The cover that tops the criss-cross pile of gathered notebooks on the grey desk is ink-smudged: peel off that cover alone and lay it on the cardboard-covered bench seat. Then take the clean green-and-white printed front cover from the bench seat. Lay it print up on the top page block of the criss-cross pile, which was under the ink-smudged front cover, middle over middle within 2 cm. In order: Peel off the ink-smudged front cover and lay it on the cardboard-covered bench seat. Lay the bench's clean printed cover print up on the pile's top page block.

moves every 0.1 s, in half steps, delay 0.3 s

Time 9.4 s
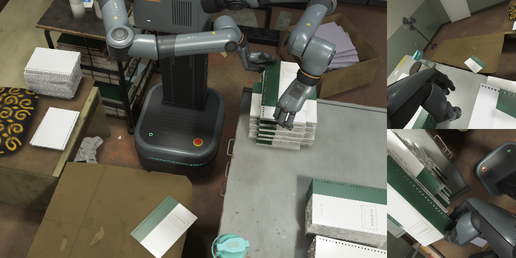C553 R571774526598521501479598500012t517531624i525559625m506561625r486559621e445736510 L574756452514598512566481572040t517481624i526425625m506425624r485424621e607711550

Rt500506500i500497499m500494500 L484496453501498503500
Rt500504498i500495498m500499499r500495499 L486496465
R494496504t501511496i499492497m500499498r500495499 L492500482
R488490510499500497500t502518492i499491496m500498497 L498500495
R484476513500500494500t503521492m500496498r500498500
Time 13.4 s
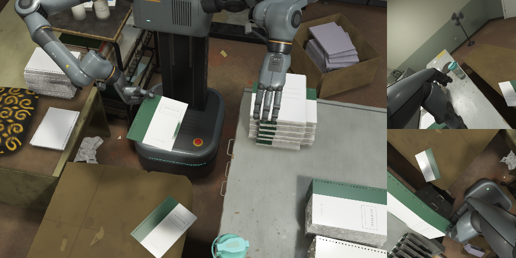C553 R464785493598515490486599502000t517538623i524550625m506554624r487547621e361743562 L549722440500600493520507598096t517512622i529395624m506393625r482393621e600699543

R422558445499508502500
R421558442499508502500
R421560442501508503500
R422560445501508503500
R422560445499508504500
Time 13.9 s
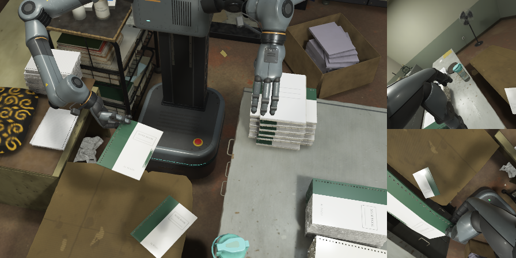C553 R443801478597516484484599503000t517538623i524550625m506554624r487547621e362749563 L547718440499599489512511599096t517512622i529395624m506393625r482393621e599697542

R421558444499508504500
R421558442
R423560443501508503500
R423558443500508504500
R424556446499508504500
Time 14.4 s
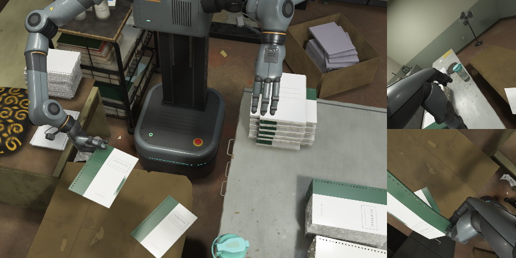C553 R421817462596518479482598504000t517538623i524550625m506554624r487547621e366757558 L547718440499599489512511599096t517512622i529395624m506393625r482393621e599697542

R430550448499508502500
R448540461
R467526475499504502500
R485512488
R495502496
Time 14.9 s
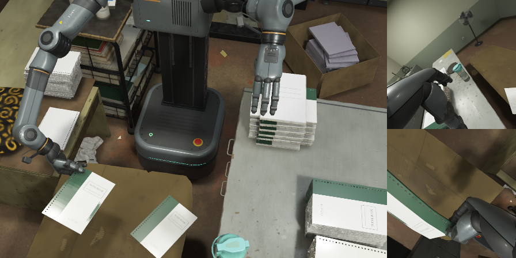C553 R402832448594520473481598506000t517538623i524550625m506554624r487547621e379764543 L547718440499599489512511599096t517512622i529395624m506393625r482393621e599697542

hold
hold
hold
L502500501
L506500500499498502500
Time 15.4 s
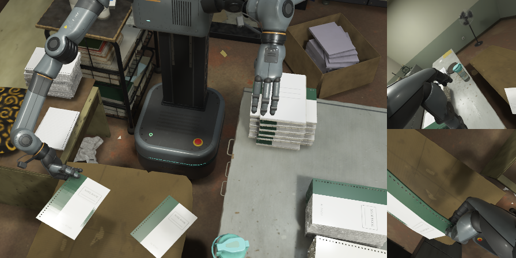C553 R399835446594520472481598506000t517538623i524550625m506554624r487547621e386766536 L547718440499599489512511599096t517512622i529395624m506393625r482393621e599697542

Rt504521492i499490496m500496499 L511502500500496504500
L516504497502494507500
L523504496501492509500
L528506494500490511500
Rt504519493i499487495 L530510494501488513500
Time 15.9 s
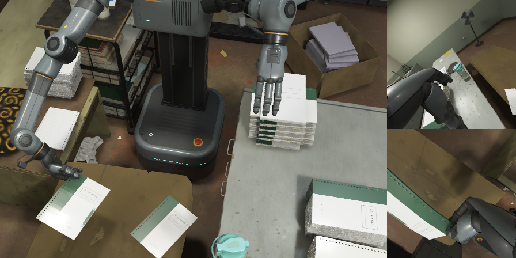C553 R399835446594520472481598506000t517538623i524551625m506554624r487547621e386766536 L548718440497599490510511599096t517512622i529395624m506393625r482393621e600698543

L531516492503486516500
L531520491504486519500
L530524488506486519500e513532501
L526528487507486522500e513538494
L519532484505486526500e512540492
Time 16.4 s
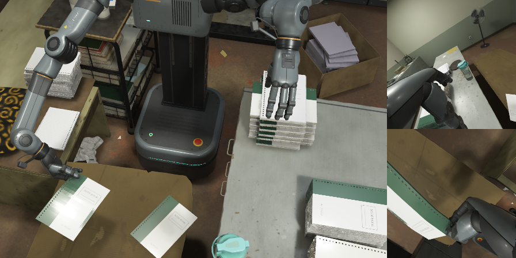C553 R399835446594520472481598506000t517538624i524551625m506554625r487547621e386766536 L555721438486599490498510600096t517512622i529395624m506393625r482393621e603703544

L511542483507486526500e511544489
L501548481510488525500e507546481
L487550478511490528500e503544475
L471552476513494528500e499544470
L454554474513496527500e493544461
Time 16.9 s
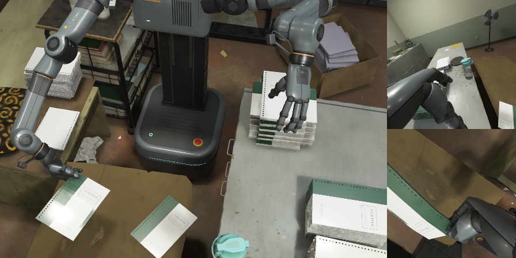C553 R399835446594520472481598506000t517538624i524551625m506554625r487547621e386766536 L559730435465594493484501599096t517512622i529395624m506393625r482393621e606713543

L437556474516498525500
L419556476517500523500e481538448
L402552478517504522500e476534440
L387548483517506517500e468526437
L376546489517508513500e460516431
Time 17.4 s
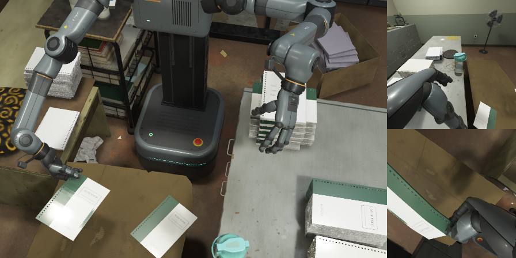C553 R399835446594520472480598506000t517538624i524551625m506554625r487547621e386766536 L547744428444583504482483597096t517512622i529395624m506393625r482393621e605725533

R500500500 L366540498516510508500e456506434
L361536505516512504500e449494431
L360532513515514499500e444488434
L366530522512514496500e441480437
Re501498498 L372528528510514491500e436470444
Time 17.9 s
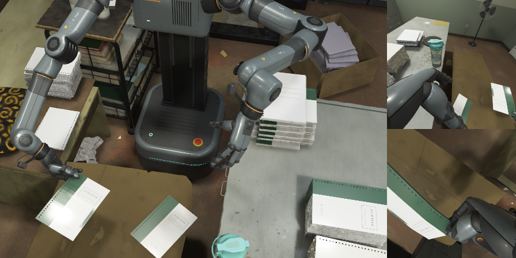C553 R399835446594520472480598506000t517538624i524551625m506554625r487547621e386765536 L513756426435573521492466594096t517512622i529395624m506393625r482393621e595731516

L384526531508512486500e434458449
L394526532505510481500e430452454
L409526532500508477500e431448463
L427524528497506475500e435442473
L444520524495504474500e435440480
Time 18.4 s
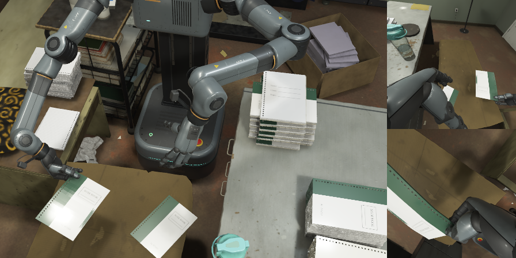C553 R399835446594520472481598506000t517538624i524551625m506554625r487547621e386765536 L480764433445575537501456590096t517512622i529395624m506393625r482393621e578724499

L458518516493504474500e437440487
L470514510488502474500e440440494
L482508502486498475500e444440500
L493502495486496475500e447442505
L502498490485496477500e450446509
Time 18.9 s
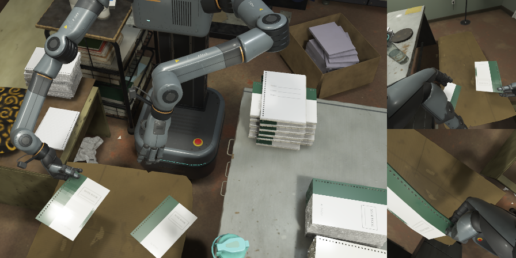C553 R399835446594520472481598506000t517538624i524551625m506554625r487547621e386765536 L464770439467587536495461592096t517512622i529395624m506393625r482393621e560709492

L508494486484496479500e456450513
L513488483484496481500e460454515
L515486484484494481500e466458517
L515484482485494484500e468464516
L513484483487496489500e475470514
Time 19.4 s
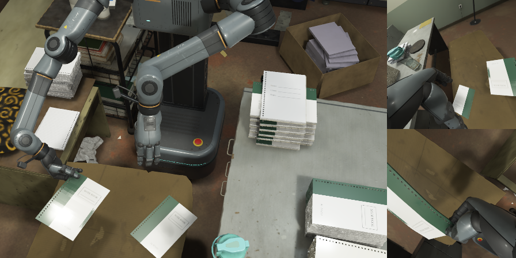C553 R399835446594520472481598506000t517538624i524551625m506554625r487547621e386765536 L464770436485596522485476596096t517512622i529395624m506393625r482393621e546694494

L512484485491496490500e480476514
L511486487492496493500e485482511
L507490492493498495500e491488507
L503494497e494494504
L503498499
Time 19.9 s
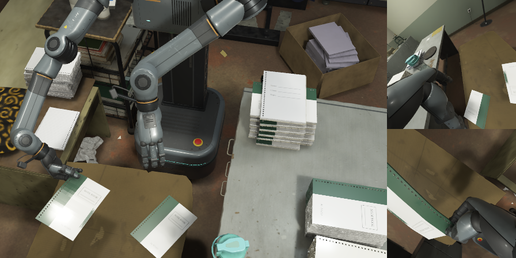C553 R399835446594520472481598506000t517538624i524551625m506554625r487547621e386765536 L469766431496599510479489597096t517512622i529395624m506393625r482393621e539685498

hold
hold
hold
R500504500 L499504502
R500518500e500516500 L500518500e498518499
R502534501e497534501 L500536500e498536499
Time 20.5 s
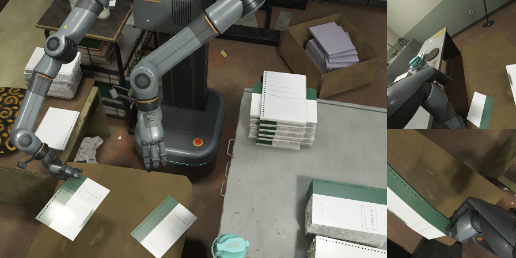C553 R399835446594520472481598506000t517538624i524551625m506554625r487547621e385765536 L470765430498600508478492597096t517512622i529395624m506393625r482393621e537683499

R500548500e503546499 L500548500e499546497
R499554497e514548492 L500552500e499548497
R501548498e506546496 L500548500e499546497
R502546501e503544499 L500546500e498546499
R500542500e499542502 L500540500e500542500
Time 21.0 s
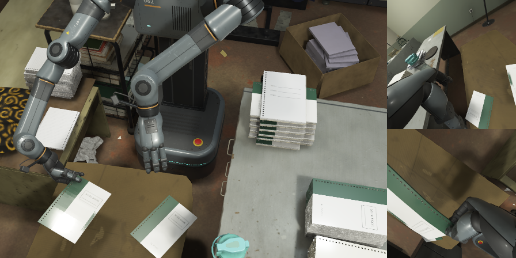C553 R399843446594520472481598506000t517538624i524551625m506554625r487547621e386772536 L469774430498600508478492597096t517512622i529395624m506393625r482393621e537689499

R500534500e492540505 L500536500e499540502
R498520499e484530509 L500522500e501532503
Re489514507
Rt504520492i499489496
R502500501
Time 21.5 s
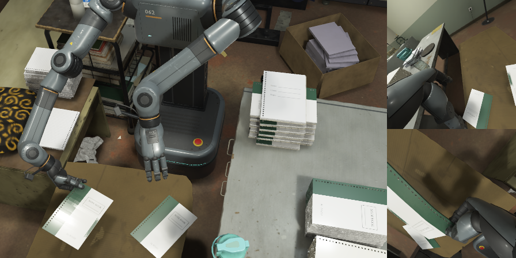C553 R399854446594520472481598506000t517538624i524551625m506554625r487547621e387784536 L469785430498600508478492597096t517512622i529395624m506393625r482393621e537701499

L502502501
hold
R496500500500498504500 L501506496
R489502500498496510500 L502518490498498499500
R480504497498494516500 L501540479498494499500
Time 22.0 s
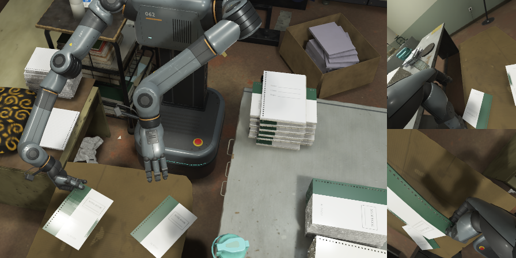C553 R399855446594520472481598506000t517538624i524551625m506554625r487547621e385785536 L469785430498600508478492597096t517512622i529395624m506393625r482393621e537703499

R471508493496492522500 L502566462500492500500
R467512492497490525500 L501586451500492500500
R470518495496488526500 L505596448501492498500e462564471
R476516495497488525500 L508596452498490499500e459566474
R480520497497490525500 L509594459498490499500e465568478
